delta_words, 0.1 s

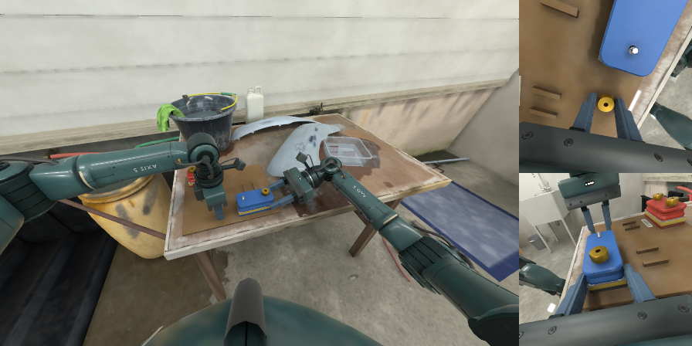R 33 405 365, -90 32 -28, -29 0 96, 55. L -120 411 319, 1 100 -1, 37 -1 -93, 29. Base. Camera 435, 0 64 77, 100 0 0

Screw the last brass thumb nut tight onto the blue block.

R right 0 close 15 L right 0 close 19 B500500500
